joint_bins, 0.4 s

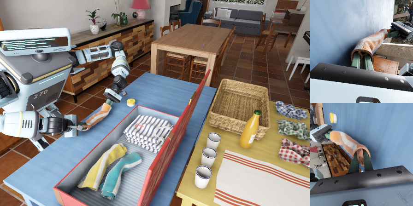R joints 143 47 -127 114 150 -27 173, 471 -88 36, -2 79 -62, 41 -56 -72, 14. L joints 141 52 -125 114 147 -30 173, 471 111 34, -1 -79 -61, -41 -55 73, 9. Torso joints 287. Base. Camera 1163 -676 740, -35 77 -54, 90 43 4

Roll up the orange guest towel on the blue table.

139 142 123 130 136 114 119 31 127 128 128 128 128 128 128 12 129 128 128 128
